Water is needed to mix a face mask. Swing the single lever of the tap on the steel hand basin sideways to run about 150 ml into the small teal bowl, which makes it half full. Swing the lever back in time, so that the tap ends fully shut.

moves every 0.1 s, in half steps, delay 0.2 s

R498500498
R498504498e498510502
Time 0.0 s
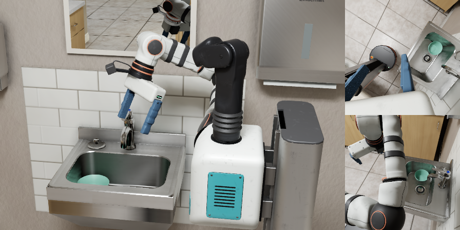C524 R469651583463591480437491577096e543631616

R498518498e500520500
R500534496e500538500
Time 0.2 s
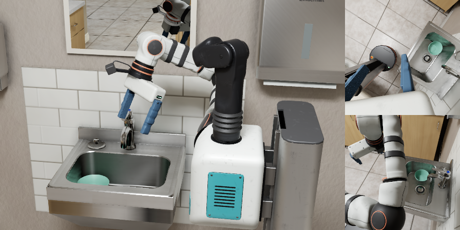C524 R468652583463591480437491577096e543632616

R500546498e496554504
R498550498e492562505
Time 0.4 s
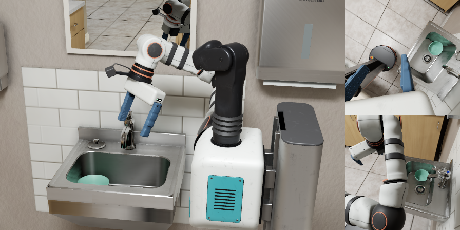C524 R468655583463591480437491577096e543633616

R498544498e494554504
R500534498e504532498
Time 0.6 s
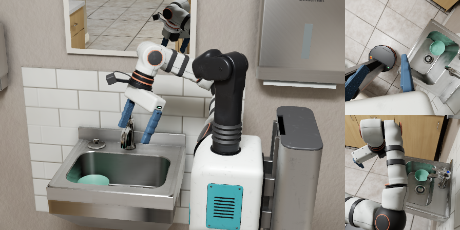C524 R468660583463591480437491577096e543639616

R500518498e508512495
Re502502498
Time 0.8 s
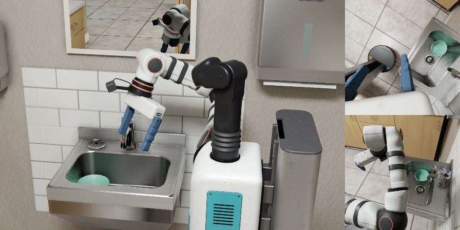C524 R468665583463591480437491577096e542645616

hold
R498500496
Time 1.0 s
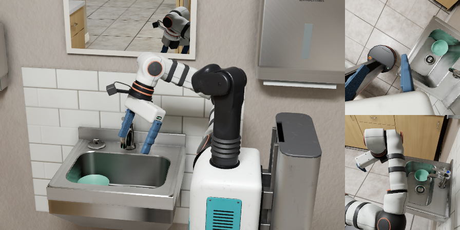C524 R469666584463591480437491577096e543646615

hold
hold
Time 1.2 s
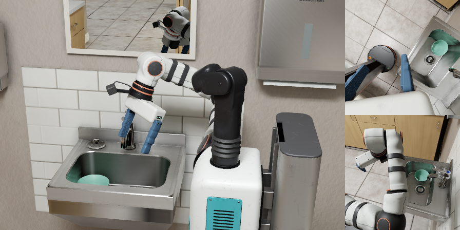C524 R469666583463591480437491577096e543646615

R496500500500502500500
R490504503496512498500
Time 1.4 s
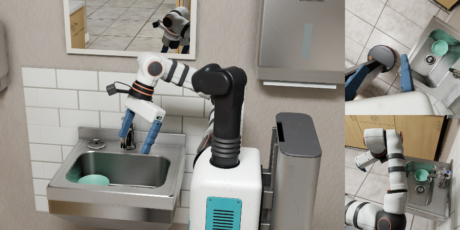C524 R469666583463591480437491577096e543647616

R479512514488530493500
R468522526483550489500
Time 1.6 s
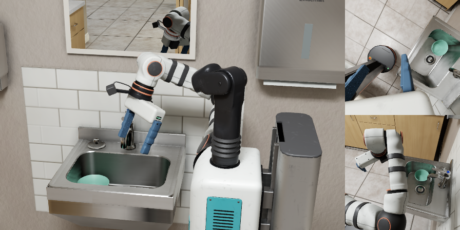C524 R468667584463591481438491578096e543646616

R459530539479568486500
R452540551477582486500
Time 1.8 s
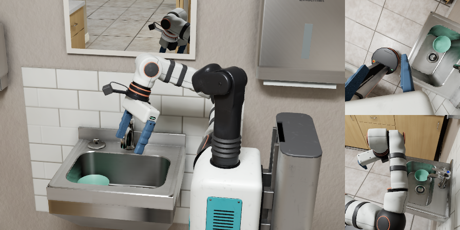C524 R466668586463591481450498587096e543645615

R449548562477594486500
R451556573479600488500
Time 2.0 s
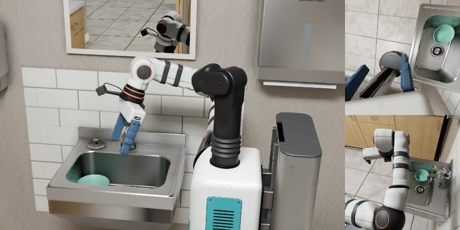C524 R461672591464592483476508597096e542643615

R454560577483602491500
R460560579486598493500
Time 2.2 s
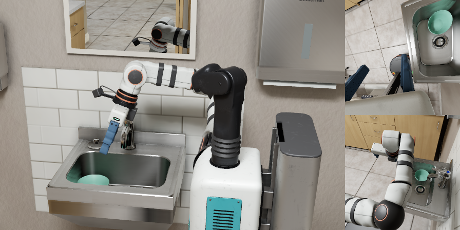C524 R455678598464593489514517598096e540640614

R466558578490592497500
R475552570494582502500
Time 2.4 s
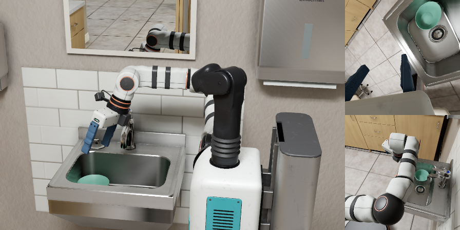C524 R451685607465594497550522584096e536638613

R481544561496568504500
R486534547500552506500
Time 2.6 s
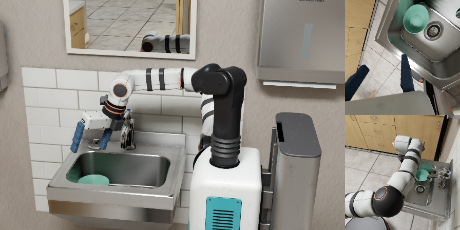C524 R447692616467594505575523561096e532635612

R492522531502534504500
R497510514502518502500
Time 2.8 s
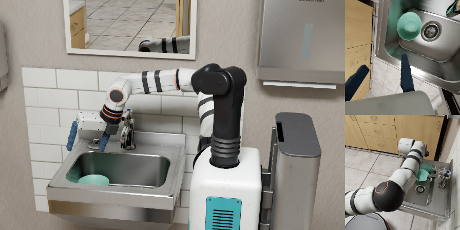C524 R445697622468594511588525541096e529635612

hold
hold
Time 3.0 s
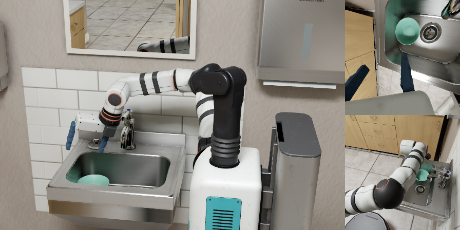C524 R445699625468594515591526531096e527634612

hold
hold
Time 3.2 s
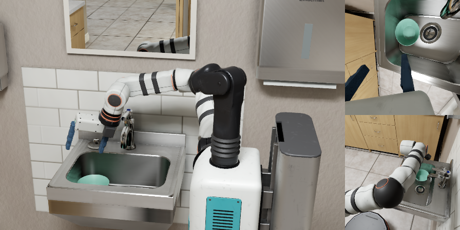C524 R445699625468594516592526530096e527634611

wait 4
R502500496500506500496
R504504498502512500488
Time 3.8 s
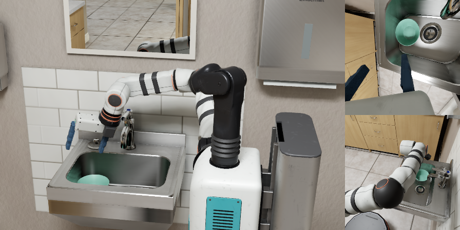C524 R445699625468593516592526531096e527634612

R506508498502520500500
R506512498504528500478
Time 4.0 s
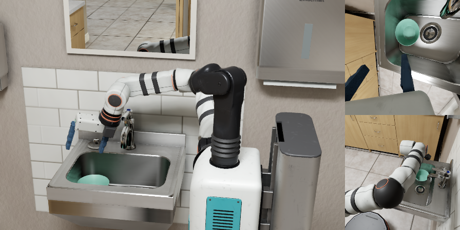C524 R445699625468593516592526529096e527634611

R508514499504532500500
R508514499504534500490
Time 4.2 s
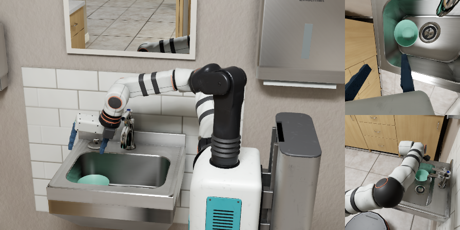C524 R445700625470593519594526522084e526634611

R510514499504534500500
R510514499504534498490
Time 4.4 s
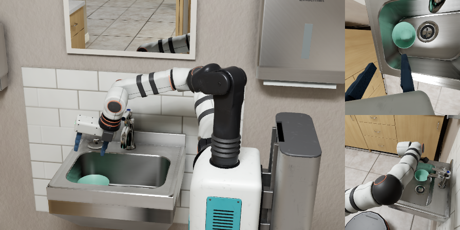C524 R446702626472593524596526511074e525632610

R510514499506536498500
R510514499506536498490
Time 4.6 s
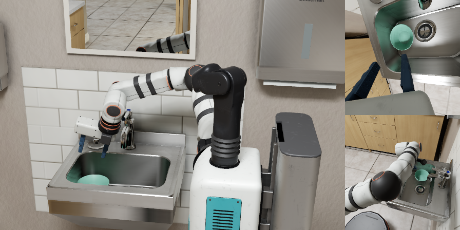C524 R447703626476593529597526498064e523630609

R510516499504534500500
R510520499504532500493
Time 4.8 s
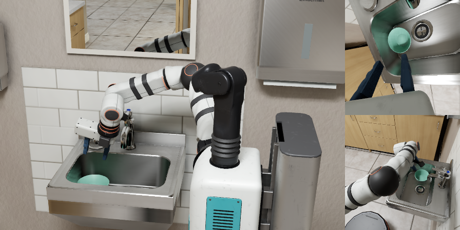C524 R448705626481592534596525485053e519628607

R508536503504528498500
R506556506502522498495
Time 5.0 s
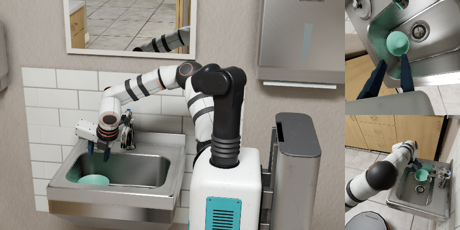C524 R449707626486592537593526473043e516627605

R503572510502514500500
R501576512502508500500
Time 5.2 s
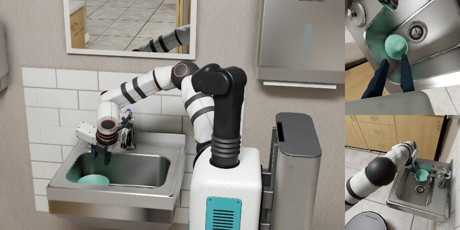C524 R450711626491591540589525463036e512627603

R501564510
R502544504500502502500
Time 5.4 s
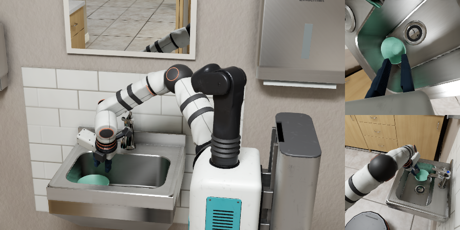C524 R450719628493591541587525458031e507630603

R502520500
R500502498502500500497
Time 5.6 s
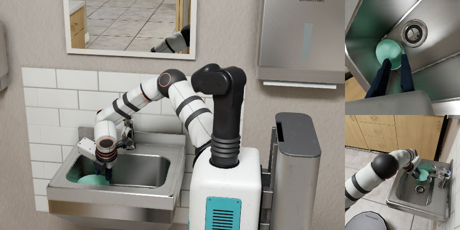C524 R450727629495591541586525456031e503633603

R500498498
R500498498500500500500
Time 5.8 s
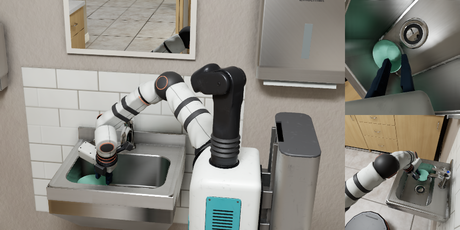C524 R450729629494591541586526456031e502634603

hold
hold
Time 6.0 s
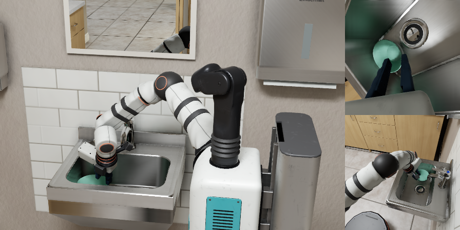C524 R450729629495591542586526456028e501634602

R502498498
R502500498
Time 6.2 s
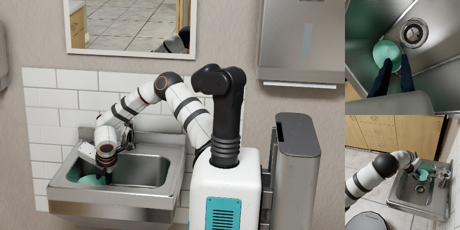C524 R450729629495591541586525456028e501634602

R500510502
R500524506
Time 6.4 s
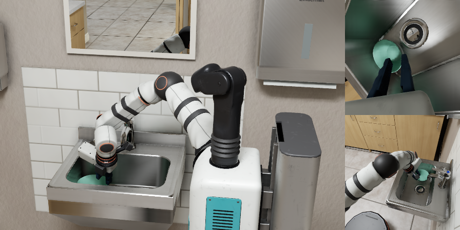C524 R450729629494591541586526456028e501634603

R497532508
R497532508500500502496
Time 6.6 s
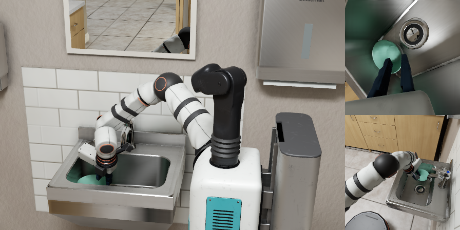C524 R450731630494591542586526456028e501635603

R495528508
R495520508
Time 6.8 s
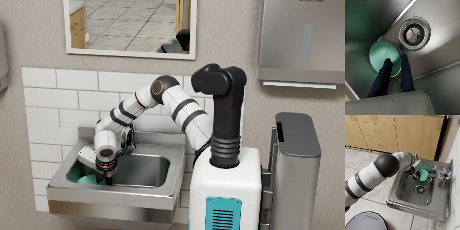C524 R450735631495591541586525455028e499637602

R498510502
hold
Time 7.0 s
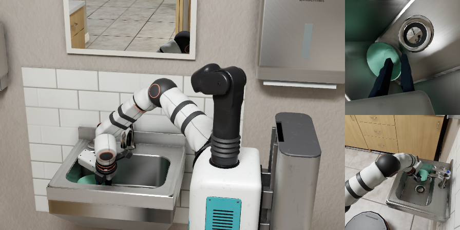C524 R449738632494591541586526455024e497639602

hold
R500498498500500500476
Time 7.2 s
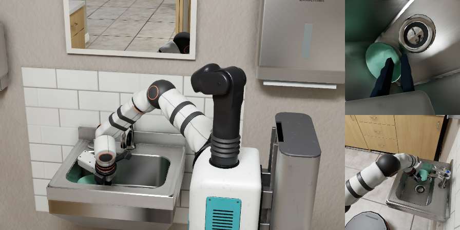C524 R449739633494591541586526455024e496640602

hold
hold
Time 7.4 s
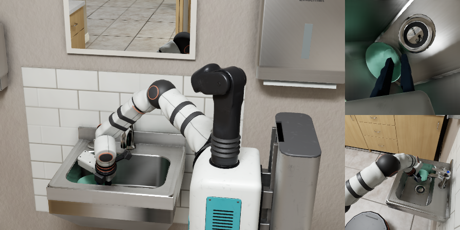C524 R449739632494591541586526455019e496640602

R502498498
hold
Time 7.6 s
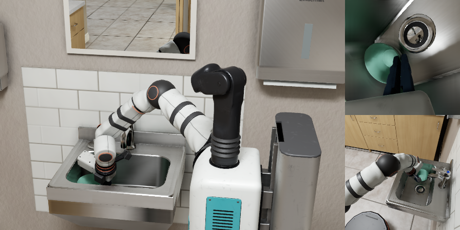C524 R449739633494591541586526455006e496640602

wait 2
R502486498
R504474498500502500500
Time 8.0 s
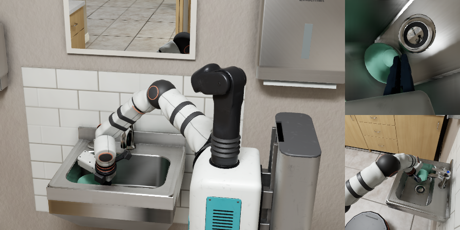C524 R449739633494591541586526455006e496640602

R518478497500508500500
R534488499502514500500
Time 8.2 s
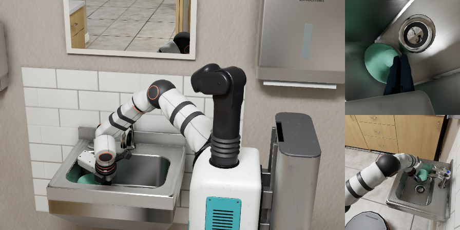C524 R449738633494591541586526455006e497640602

R544494497502520500500
R548496496500522500500
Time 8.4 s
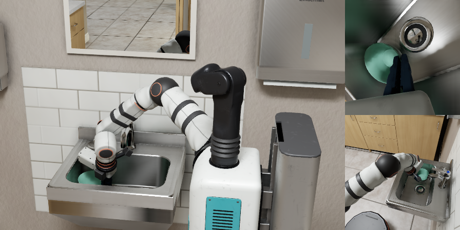C524 R450736633495591541585526453006e499638603

R550496496500522498500
R550498496500522498500
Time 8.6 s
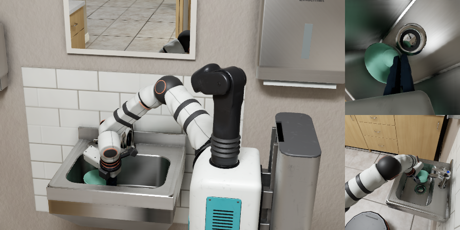C524 R455735633498591542581526447006e502638605

R548500496500522498500
R544502497500520498500
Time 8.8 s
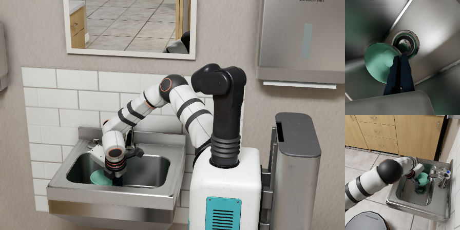C524 R460735632501591542576526441006e506638607

R534506499502514498500
R524510498502510500500
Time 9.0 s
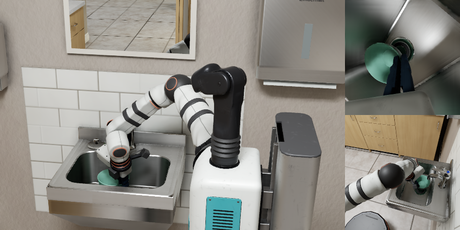C524 R466735632505591541571526434006e510638609

R512514499
R504518498
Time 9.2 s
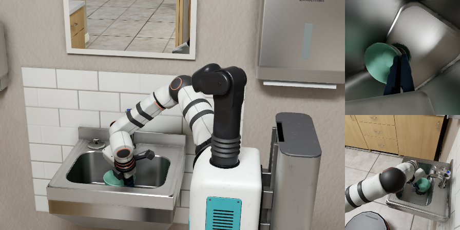C524 R470736632508591541567526431006e512640610

R500512498
R500502498500500500500
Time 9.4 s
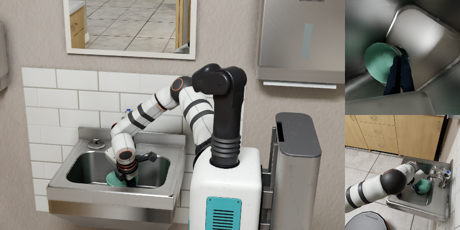C524 R471737632508591541565526429006e513640611

R500498498
hold
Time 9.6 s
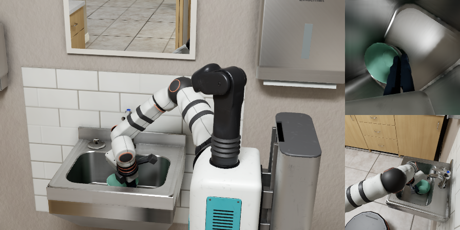C524 R471739632509591541565526429006e511641610

R500498498500500500518
hold
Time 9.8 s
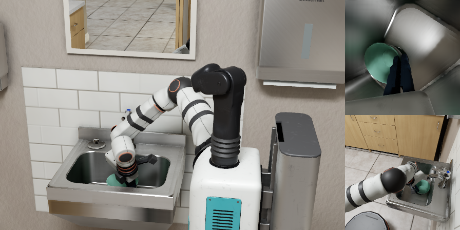C524 R471739632509591541565526429006e511641610

hold
hold
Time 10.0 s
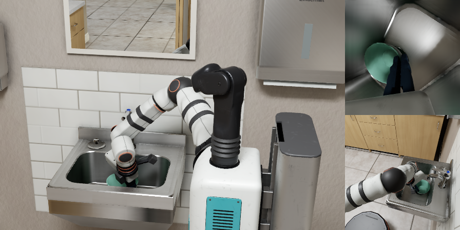C524 R471739632509591541565526429006e511641610

R500496496
R501484490
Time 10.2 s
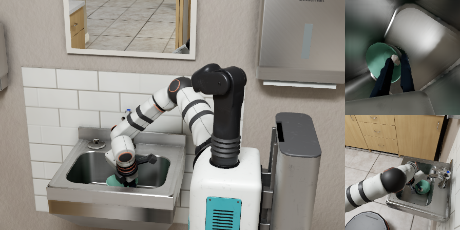C524 R471739632509591541565526429024e511641610

R501470484
R499456480500494498500
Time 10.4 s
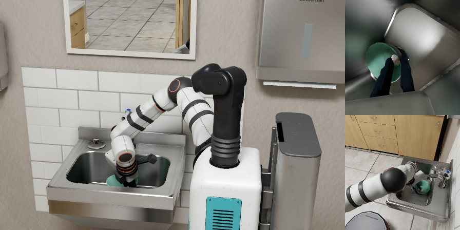C524 R471739632509591541565526429024e511641610

R495442482500486496506
R491426485500478494500
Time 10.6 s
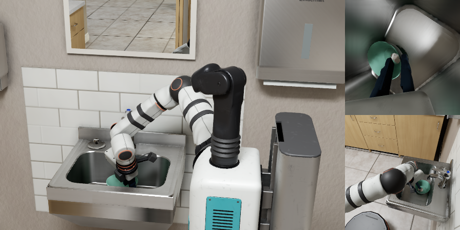C524 R471736630508591541565526429024e513639611

R489416491501472490507
R488412495501468490500
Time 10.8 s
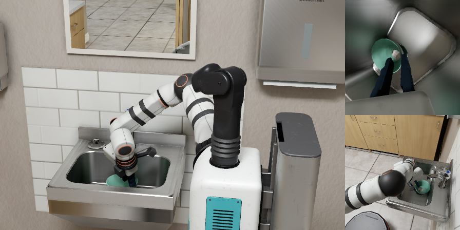C524 R470729628507591542569525433026e517638611

R488412501501466490500
R491414515501466490500
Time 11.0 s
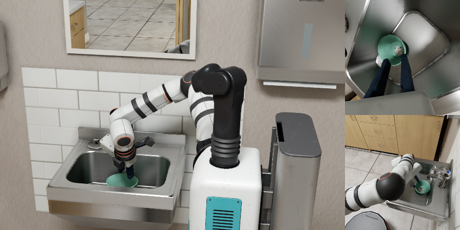C524 R469720627506590543577523440033e521635611

R494418530501466490504
R497422538499466488500
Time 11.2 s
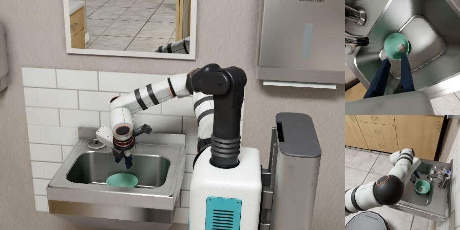C524 R468711627503590543585520451033e525634611

R497426544501468488500
R497434544501472492500
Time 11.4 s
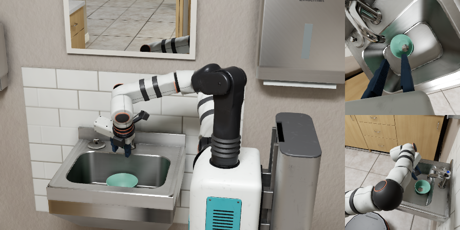C524 R467701631501590544591517463037e529634612

R499446542500478494500
R501466542500484496500
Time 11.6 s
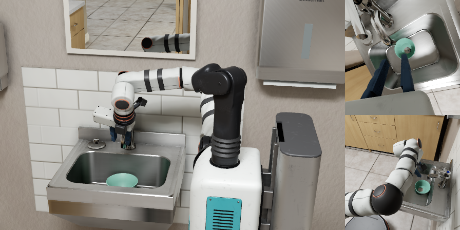C524 R466693636499590544596513474037e532633611

R499482542502492498500
R499492544502496498500
